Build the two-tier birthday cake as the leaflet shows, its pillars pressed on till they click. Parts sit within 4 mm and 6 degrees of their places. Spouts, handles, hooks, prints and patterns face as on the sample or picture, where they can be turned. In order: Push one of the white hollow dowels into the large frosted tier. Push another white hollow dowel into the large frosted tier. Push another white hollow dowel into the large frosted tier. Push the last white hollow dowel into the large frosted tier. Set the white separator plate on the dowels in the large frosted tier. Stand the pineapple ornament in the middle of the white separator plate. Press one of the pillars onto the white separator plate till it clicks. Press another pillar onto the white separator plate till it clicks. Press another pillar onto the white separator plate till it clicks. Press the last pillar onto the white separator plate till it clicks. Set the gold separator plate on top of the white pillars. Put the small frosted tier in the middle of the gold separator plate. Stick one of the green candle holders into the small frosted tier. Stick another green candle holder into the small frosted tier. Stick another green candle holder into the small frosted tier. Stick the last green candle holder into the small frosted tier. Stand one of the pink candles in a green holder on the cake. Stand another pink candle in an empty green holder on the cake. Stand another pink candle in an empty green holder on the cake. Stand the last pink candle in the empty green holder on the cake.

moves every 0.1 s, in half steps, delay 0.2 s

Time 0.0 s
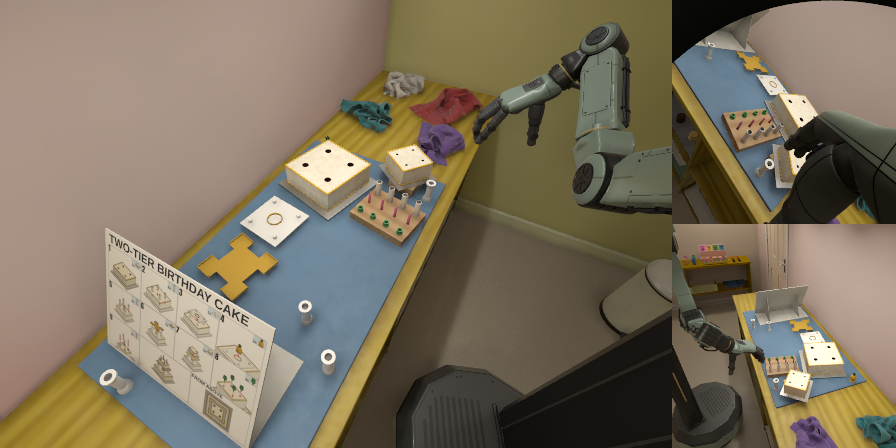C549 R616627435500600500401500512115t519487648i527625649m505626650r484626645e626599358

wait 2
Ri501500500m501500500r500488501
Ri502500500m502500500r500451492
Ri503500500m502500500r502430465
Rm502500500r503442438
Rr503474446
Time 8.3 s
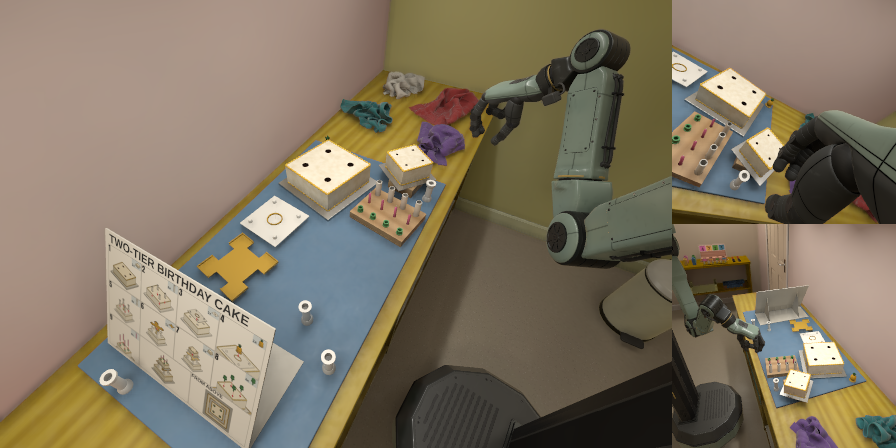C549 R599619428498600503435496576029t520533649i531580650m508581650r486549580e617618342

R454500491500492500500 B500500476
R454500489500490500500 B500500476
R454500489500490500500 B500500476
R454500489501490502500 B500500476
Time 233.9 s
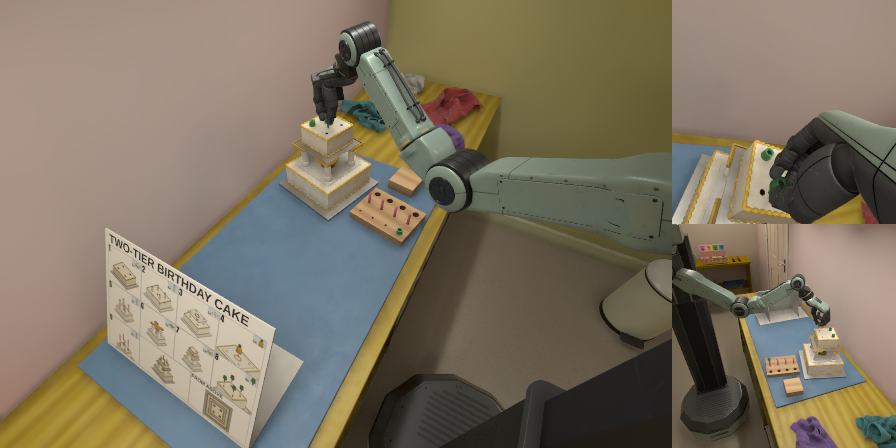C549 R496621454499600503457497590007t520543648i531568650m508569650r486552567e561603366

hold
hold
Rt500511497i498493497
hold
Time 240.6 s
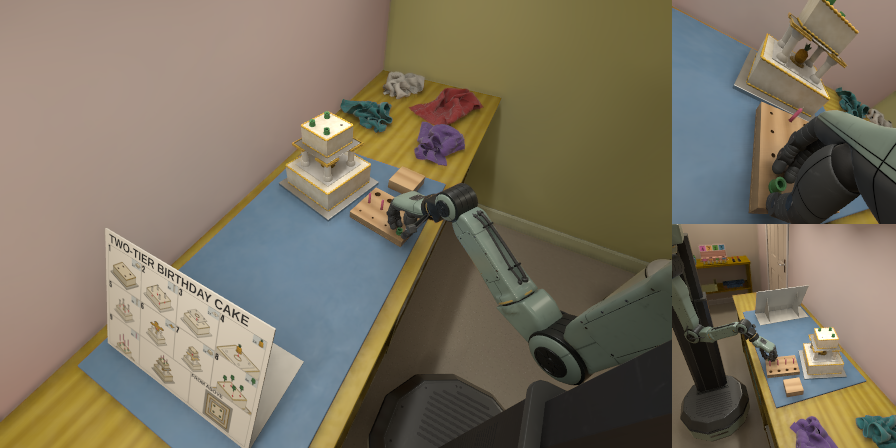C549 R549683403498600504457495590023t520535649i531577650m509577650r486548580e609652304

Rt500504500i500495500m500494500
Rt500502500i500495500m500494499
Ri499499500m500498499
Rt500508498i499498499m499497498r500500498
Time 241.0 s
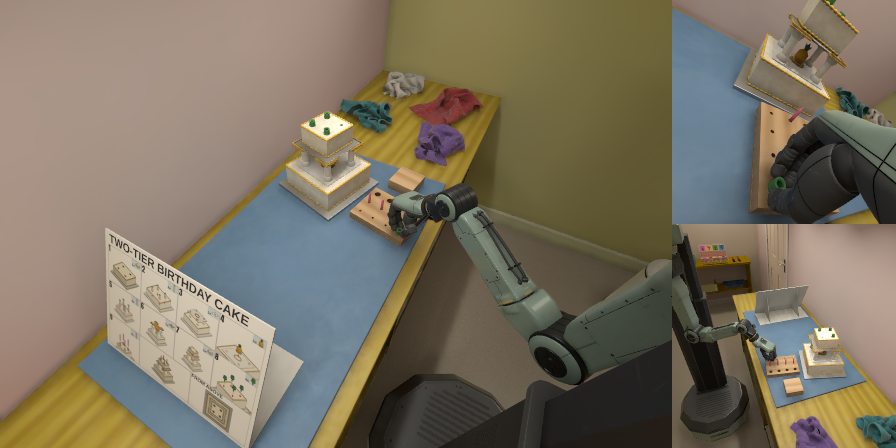C549 R549683403498600504457495590011t520540649i531571650m509569650r486548580e609652304

Rt501513496i499497498m499495497r500500496
R500490500t501514496i499495498m499494497
R500472500t501513496i499493498m500493497r500500496
R498454501r500500497
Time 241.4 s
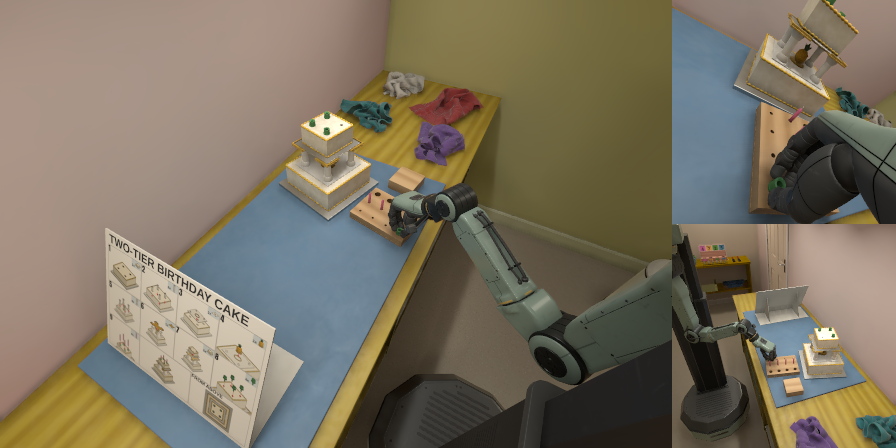C549 R549683403498600504457495590008t520541649i531570650m508567650r486549578e609652304

R498442501r500500497
R496426508r500501497
R491408516
R484400525r500501497
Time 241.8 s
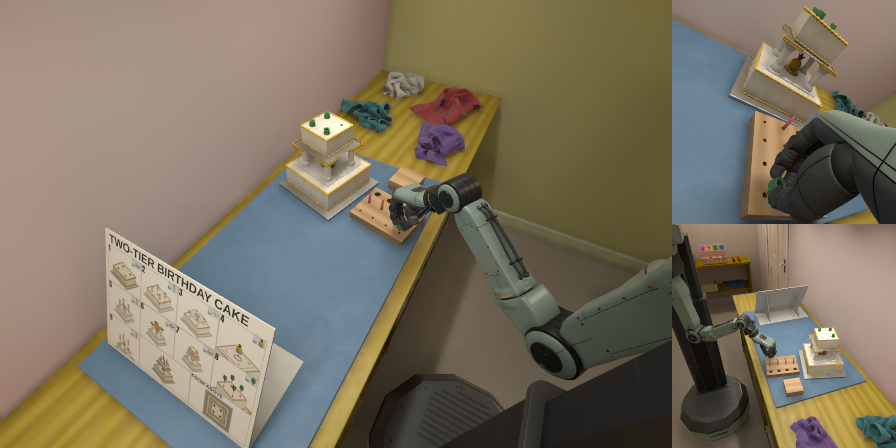C549 R549674403498600504457495590007t520542649i531569650m509567650r486549573e608651307

R476400534
R471404543r500501497
R467408548
R460416555
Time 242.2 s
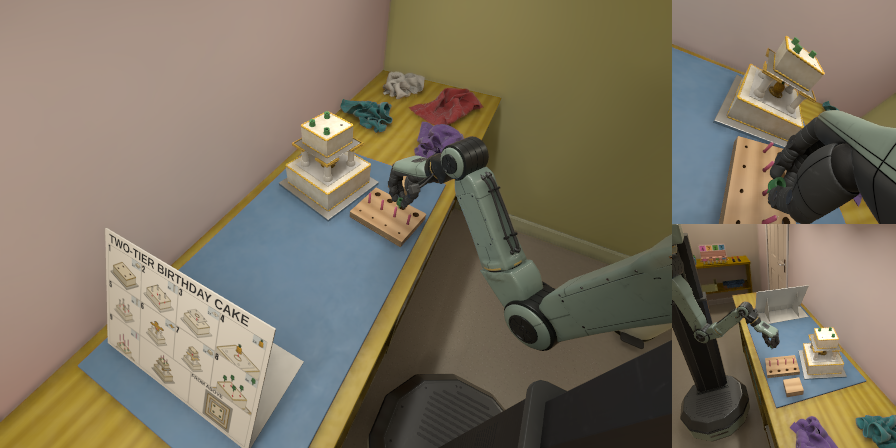C549 R546653408498600505457495590007t520542649i531569650m509567650r486550570e599648321

R457422563
R455430568
R452436573
R449444576
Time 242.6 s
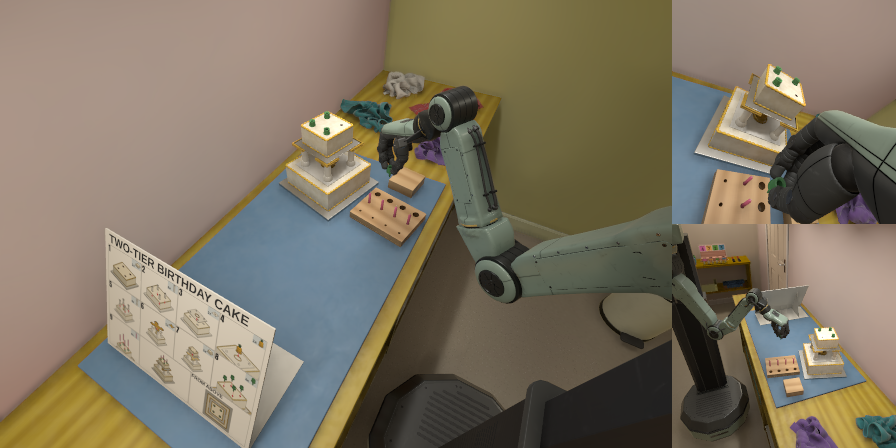C549 R537635420498600504457496590007t520542649i531569650m509567650r486551568e587638340

R446452579
R443462583
R440474586
R442486585
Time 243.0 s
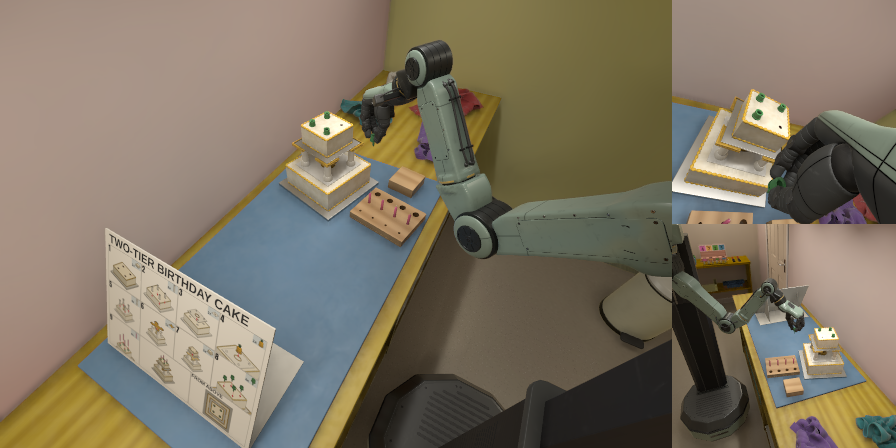C549 R526622437499600503457496590007t520542649i531569650m509567650r486551568e577624356

R447500581
R451510571
R460518555
R474520539
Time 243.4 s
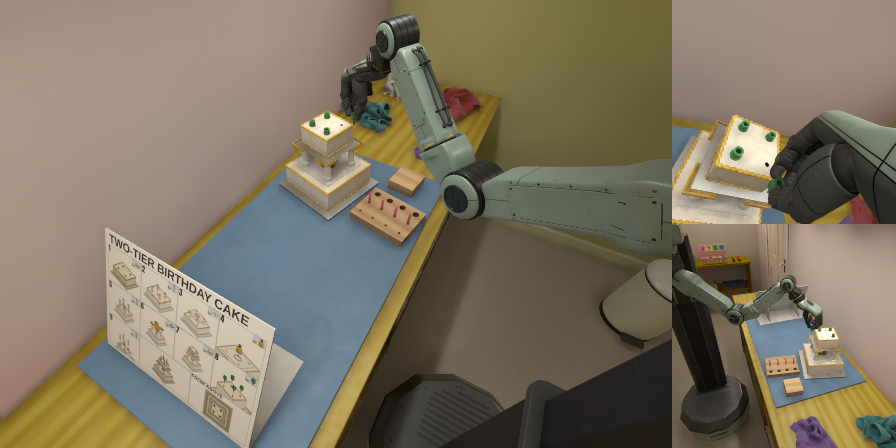C549 R515618454499600503457497590007t520542649i531569650m509567650r486551568e569608368

R485518523
R491512512
hold
hold
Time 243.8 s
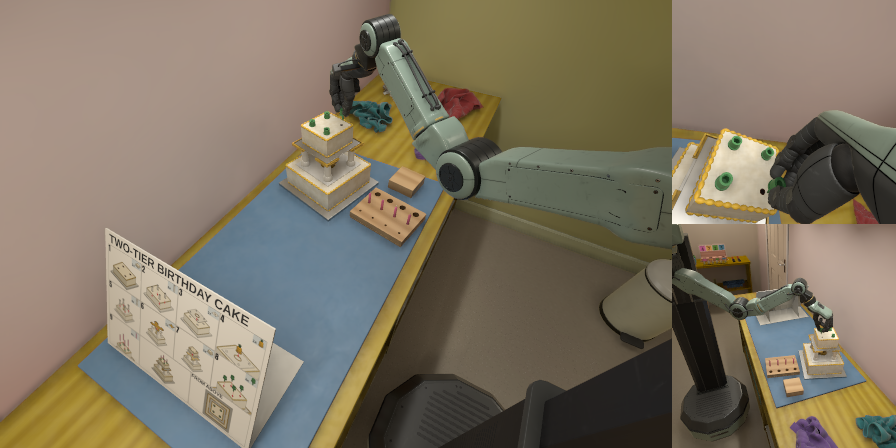C549 R507621465499600503457496590007t520542649i531569650m509567650r486551568e566601372

hold
R501512502503500501500
R501522504503500503500
R503524501
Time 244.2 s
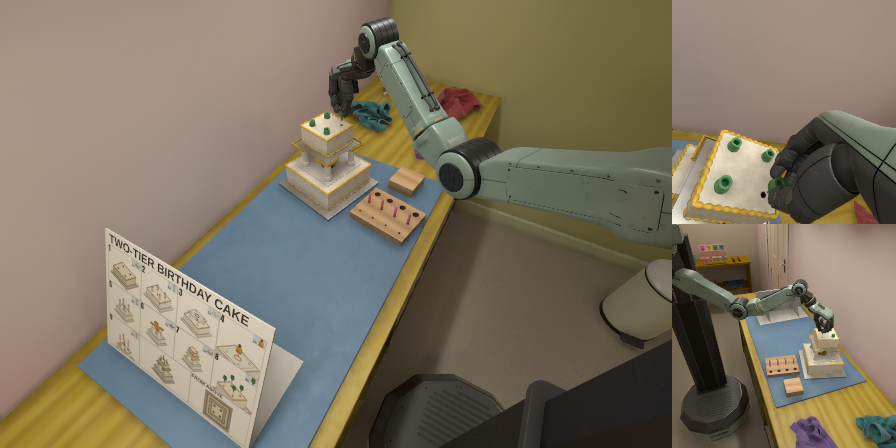C549 R506622466498600504457495590007t520542649i531569650m509567650r486551568e566601371

R500518500
R500516500
R499518498t500512496m499494498r500501500
R500520500
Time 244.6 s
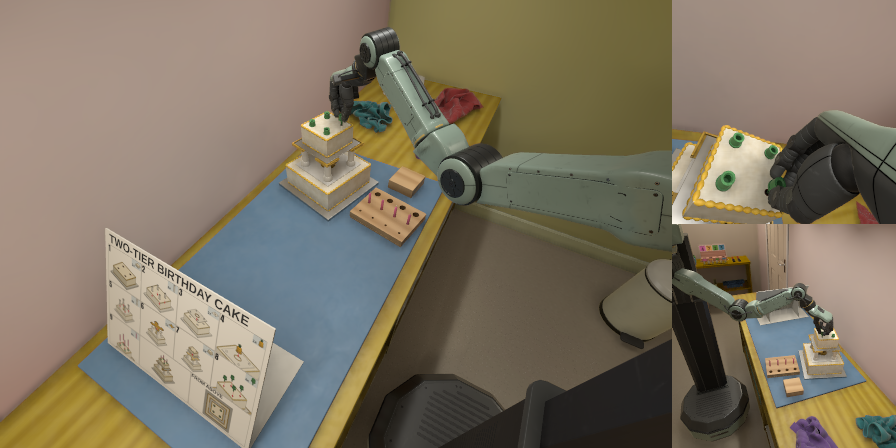C549 R506626466497600506457494590007t520542649i531569650m509567650r486551568e568604370

R500520500
R500520500
R500516500
R500510500
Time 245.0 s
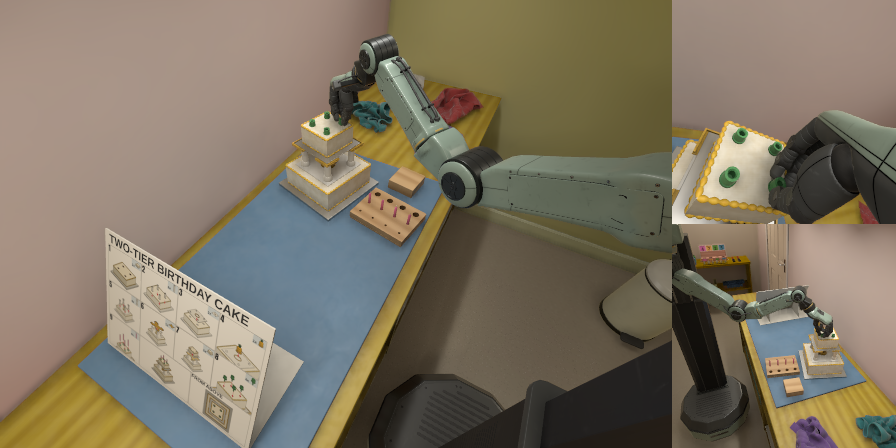C549 R506630466497600506457493590007t519542648i531569650m508567650r486551568e568605369

hold
hold
R501506497
R501502497
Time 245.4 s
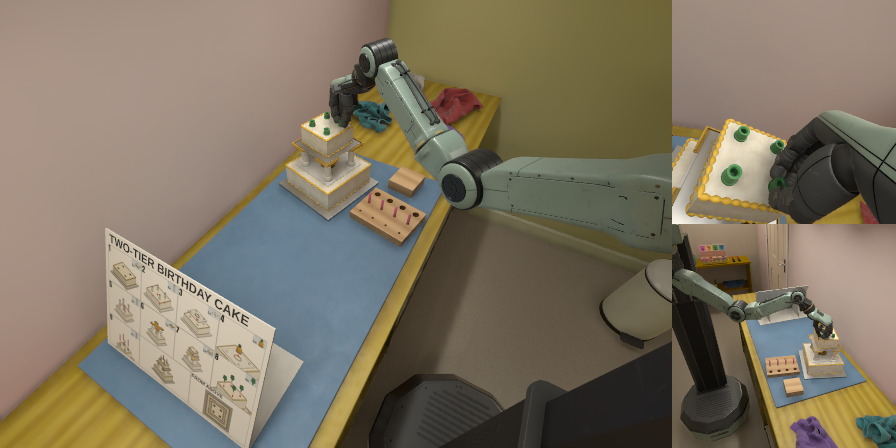C549 R506631466497600506457493590007t519541648i531569650m508567650r486551568e568605369

R501502496
R501502496
R501502496
hold
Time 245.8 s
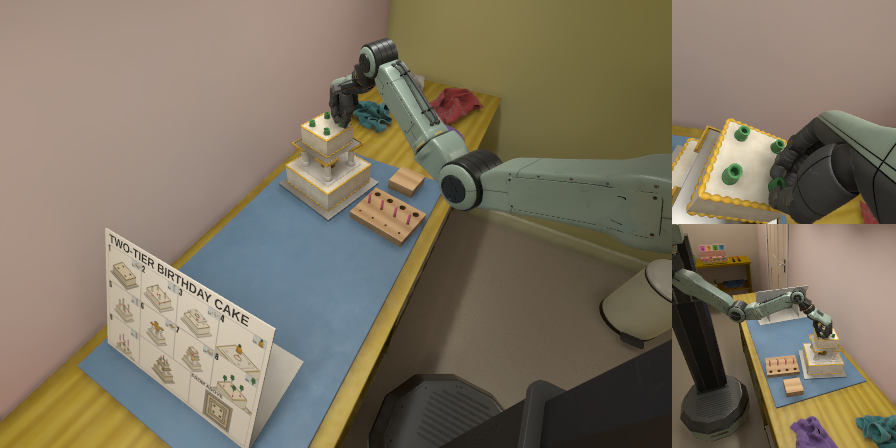C549 R506631466497600506457493590007t519542648i531569650m508567650r486551568e568606369

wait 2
Rt500506499i499497499m500497499
Rt500501500i500500501m500499500
Rt500499500i500501500m500501500
Rm500501500
Rt500499499i500501499m500501499
Rt500499500i500501500m500501500
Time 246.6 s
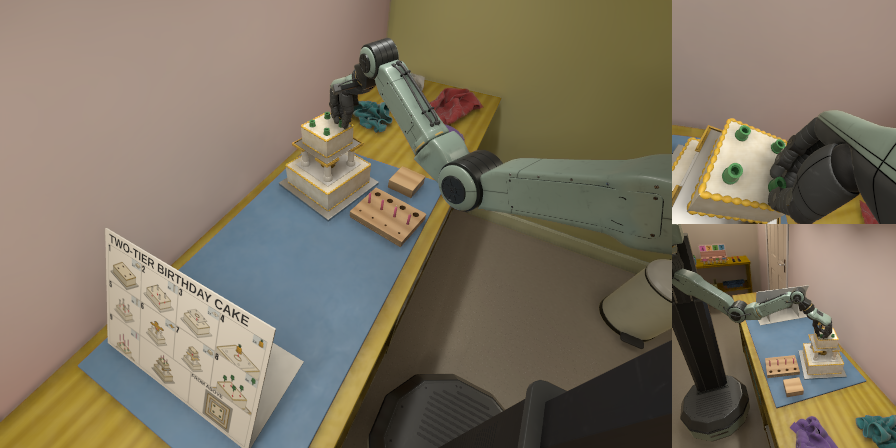C549 R506631465497600506457493590010t519540649i531570651m508568650r486551568e568606369

Rt500495500i500506500m500505500r500500501
Rt500490501i500510500m500513500r500498505
Rt500489500i500507499r500499506
Rt500490500i500503500m500506500r500499506
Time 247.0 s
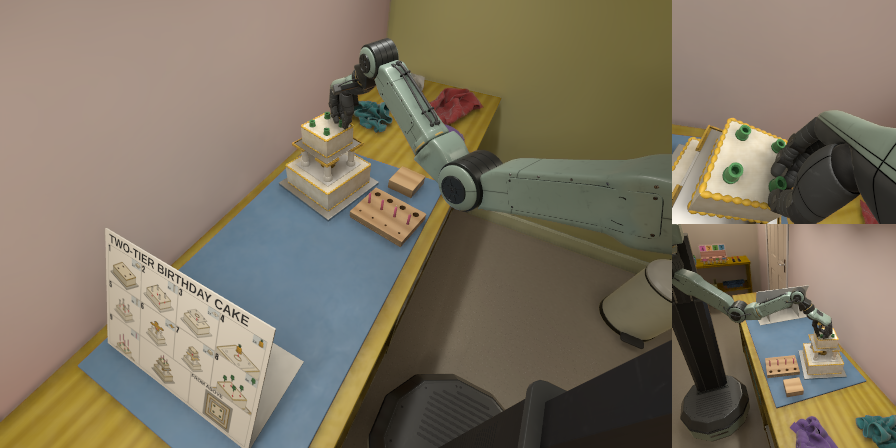C549 R506631465497600506457494590016t519538648i531574650m508572650r486551568e568606369

Rt500498500m501500500r500499506
Rt500503500m500498500r500498505
Rt500505500r500499504
R502496499
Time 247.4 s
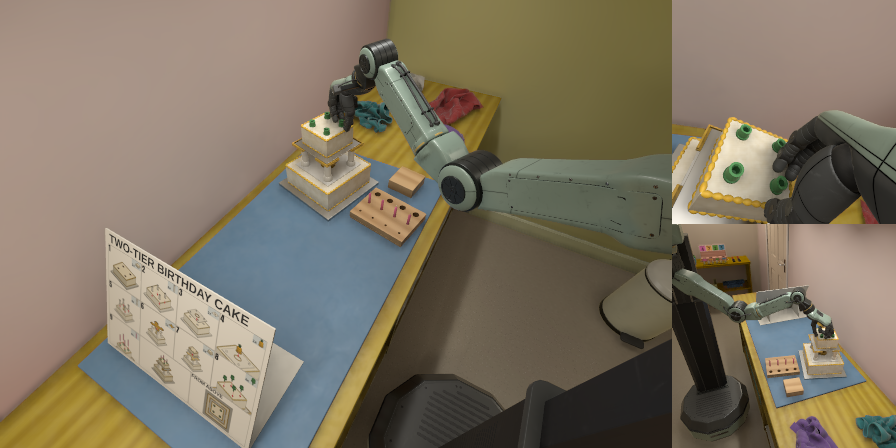C549 R506632465497600505457494590032t519528648i531580650m508580650r486549577e568606369

R500490500t500502500
R500480500
R500466500
R500456500
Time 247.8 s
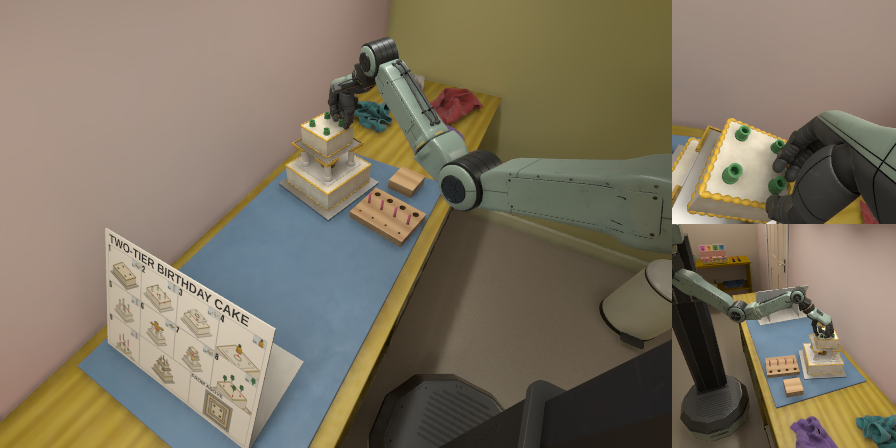C549 R506630465497600505457494590027t519533648i531579650m508579650r486548580e568606369

R502456499
R502464499
R500474500
R500484500
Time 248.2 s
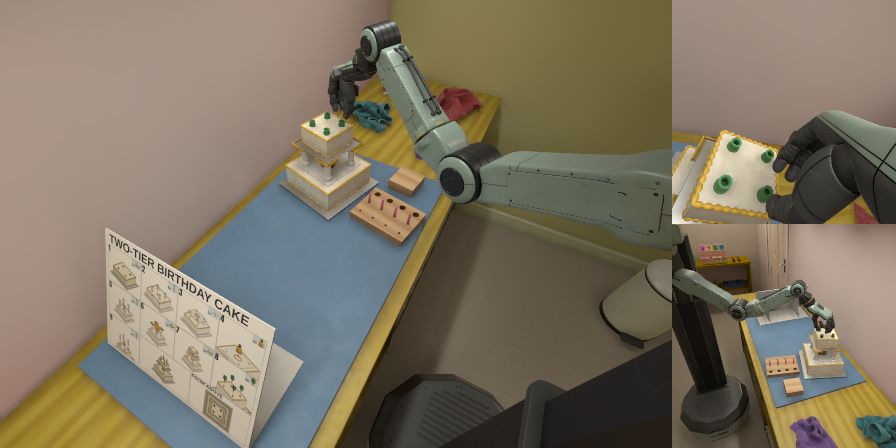C549 R507621465497600506457493590027t519533648i531579650m508579650r486548580e567603370

R500492500
R500496500
hold
hold
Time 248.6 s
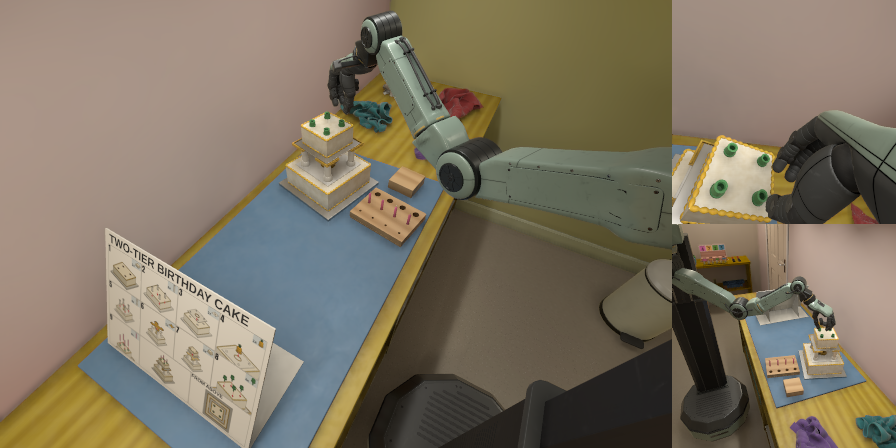C549 R506618465497600506457494590027t519533648i531579650m508579650r486548580e567601371

Rt500499501i499502501
Rt500489502i498513503m499491493
Rt500473502i497529502m499475472
Rt500462499i494535499m500474452
Rt501470498i491530496m501487458
Rt500480497i493517496m501499473
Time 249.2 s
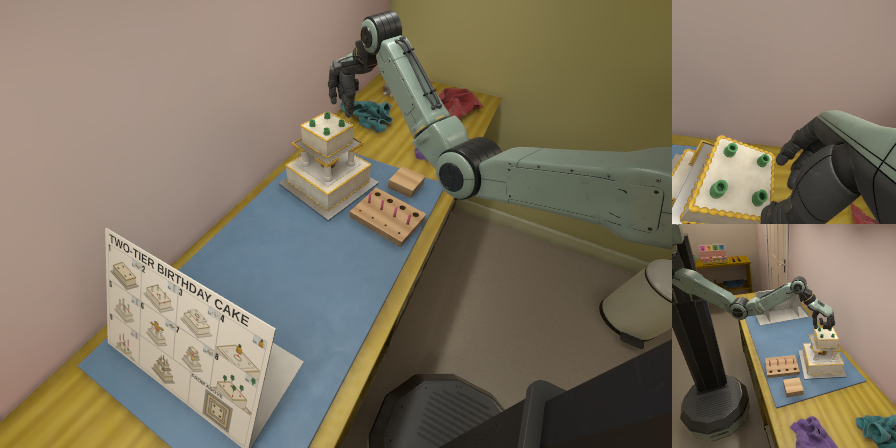C549 R506618465497600506457494590047t519514651i529602653m506559630r486548580e566601372

Ri495507498m500500488
Rt500496499i498502499m500500494
Rm500500497
R505500492503502501500t500503501i500498501
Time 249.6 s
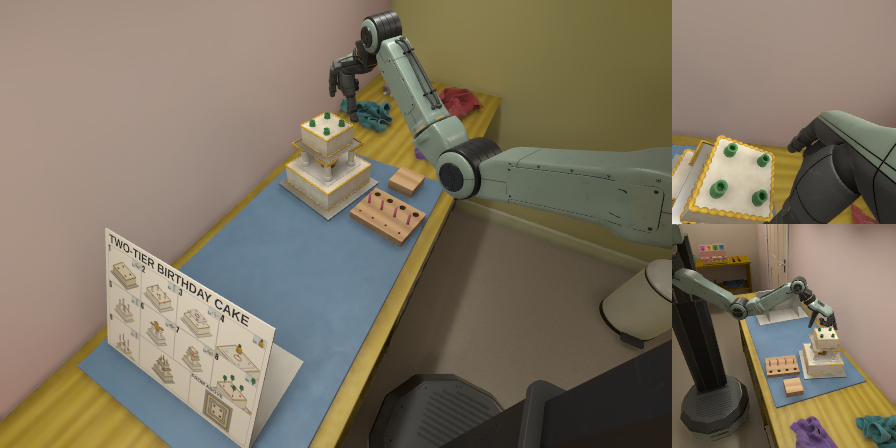C549 R506618465497600506457494590081t519488648i520625648m508552592r486548580e566601372

R512500481507504502500t500507501i500495501
R522504466511506502500t500510501i500492501
R532508452515508501500t500511500i500490500
R541516443515510501500t500510500i500490500
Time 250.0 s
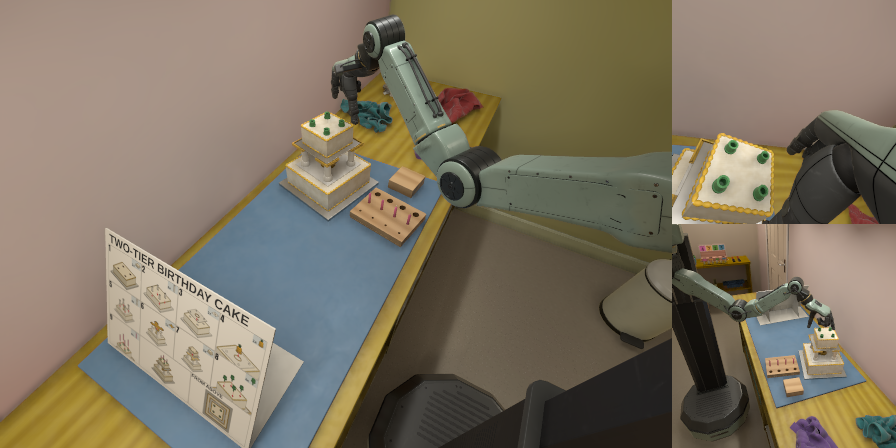C549 R508618463496599509459490591074t520493649i520619650m508553590r486548580e567605369

R547534436513508502500t500510500i500490500
R551552435509506501500t500511500i500490500
R546570440t500511500i500490500
R540582451t500510500i500490500
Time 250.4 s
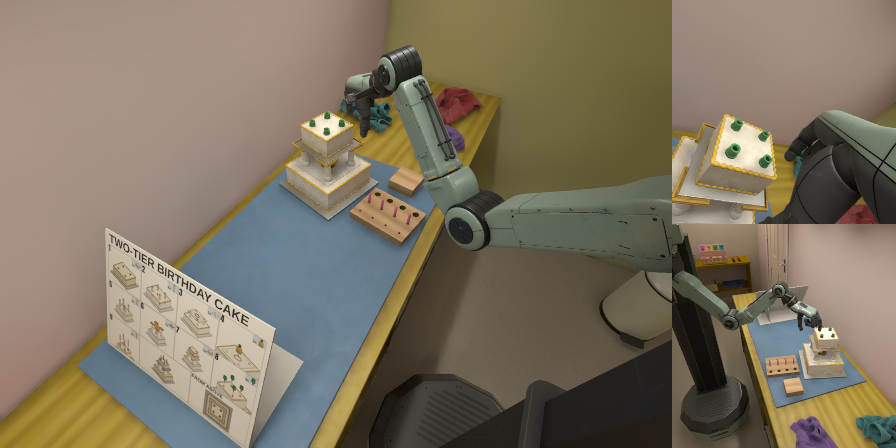C549 R517624450495598521465479591054t520506649i520606650m508553590r486548580e573622357

R535590462495498498500t500509500i500490500
R529592470492496496500t500509500i500489500
R523594477490496497500t500509500i500489500
R517596481489496498500t500510500i501489500
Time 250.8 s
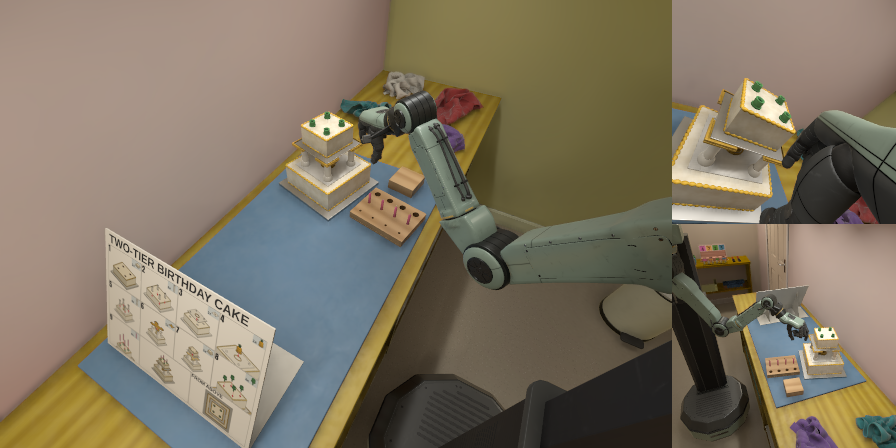C549 R525639441496598521465479591037t520517649i520594650m508553590r486548580e583635343

R511594490487494498500t500510500i501489500
R506586493486492497500t500510500i500495500
R502568499489492498500t500504500i500495500
R499550503491496499500t500504500
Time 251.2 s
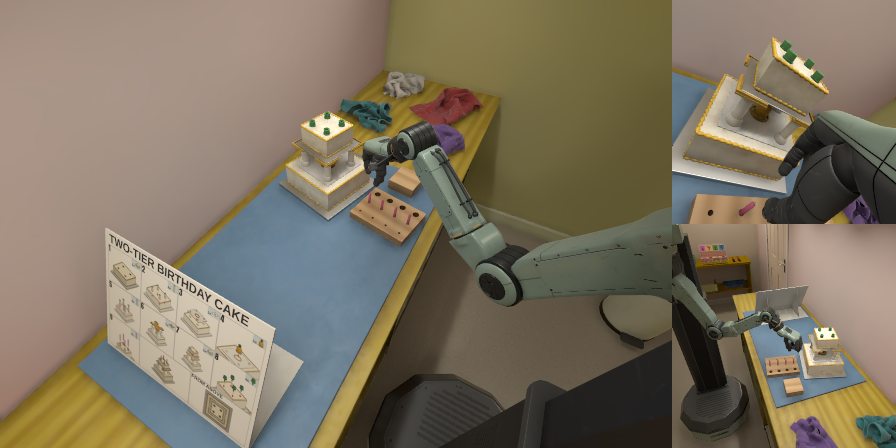C549 R529662436497599511460489591016t520531649i521579650m508552590r486548580e589640336

R499530503493498498500t500502499i500496499m500500499
R498514501496498499500t500508498i501492498m500500497r500500498
R498506501t500501500i500499500m501500500r501500500
Rt500503500i500498500m500500499r500500499
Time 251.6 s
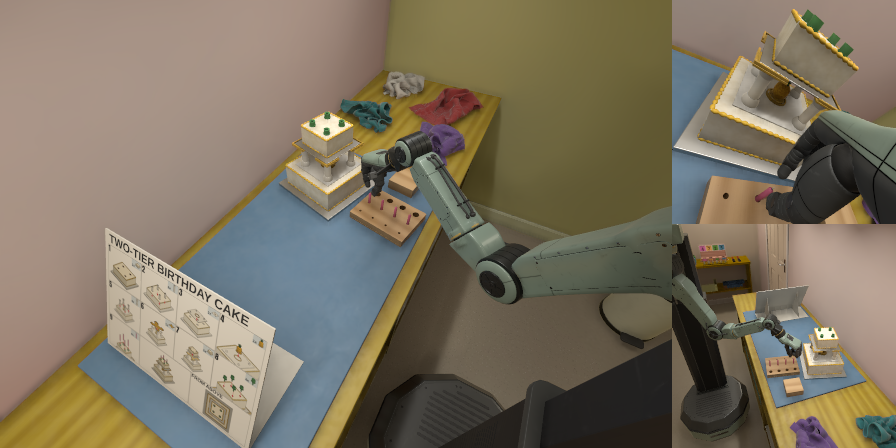C549 R529672436498600504457496590009t520536649i521575650m508552589r486548580e589640337

Rt501506498i501494498m500500497r500500497
Rt500499500i500502500m500500501r500500501
R500502500i499505501
R499514498
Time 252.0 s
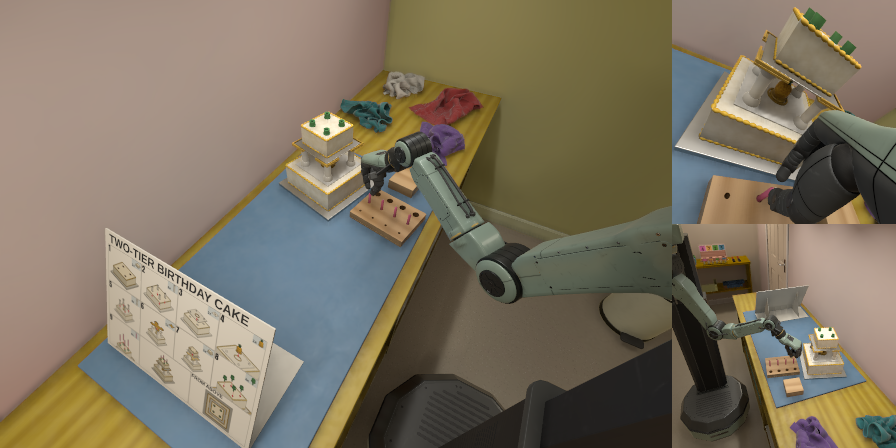C549 R529673437498600504457496590000t520542647i522569648m508552586r487549577e589640338

R501526497
R502534499
R500534500
R500524500
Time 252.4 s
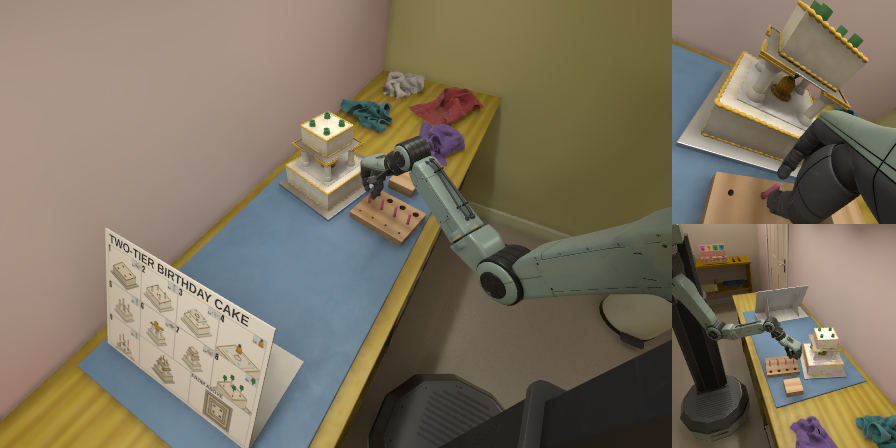C549 R529677436498600504457496590007t520537648i521575650m508552590r487548580e590641337

R500514500
R500506500
hold
hold
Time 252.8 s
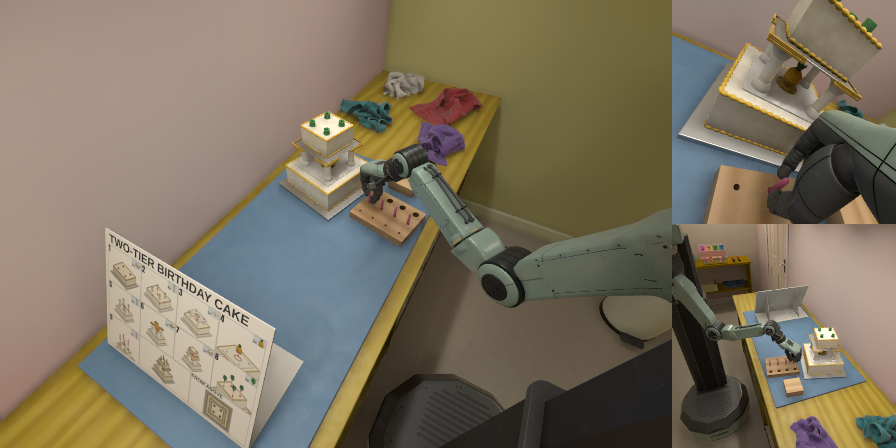C549 R529681436498600504457496590007t520537648i521575650m508552590r487548580e590641336

Rt500501500i500499500
Rt500504500i501496500
hold
Rt500504500i501496500
Rt500503500i500496500
Rt500503500
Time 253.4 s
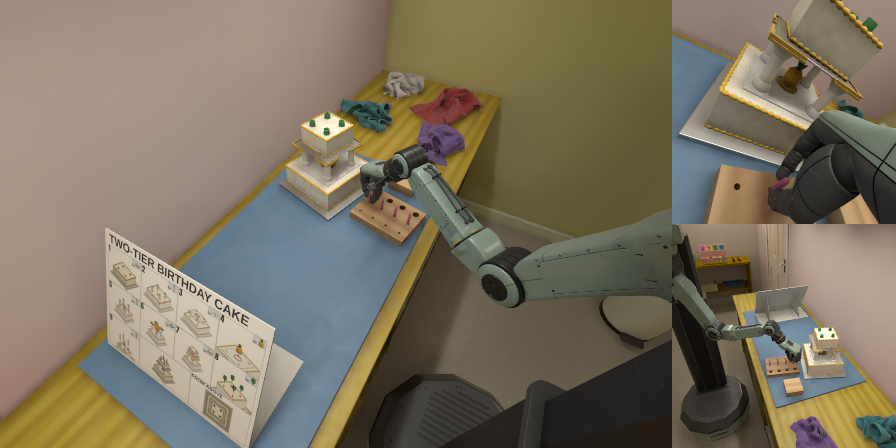C549 R529681436498600504457496590002t520541648i522572650m508552590r487548580e590641336

Rt500503500i500496500
Rt499504500i500496500
Rt500501500i500499500
Rt501504498i501495498m500500497r500500497
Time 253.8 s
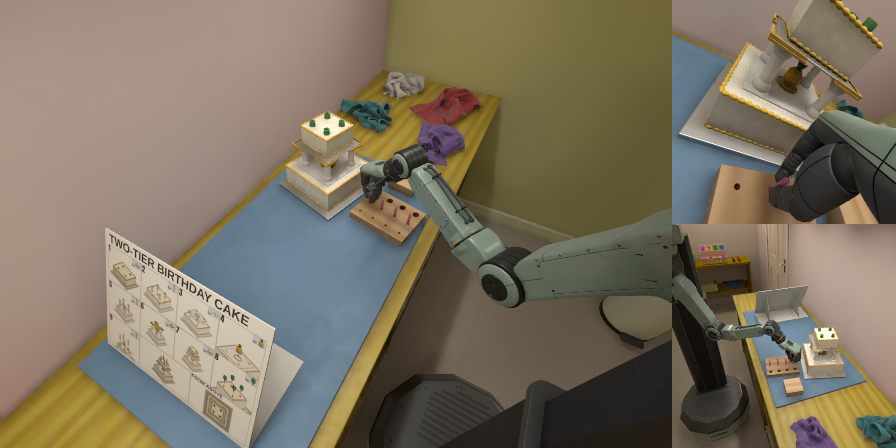C549 R529681436498600504457496590000t520543649i522568650m508552590r487548580e590641336

Rm500499496r500500496
Rt500507498i501494498
Rm500500496r500500497
Rm500500496r500500497
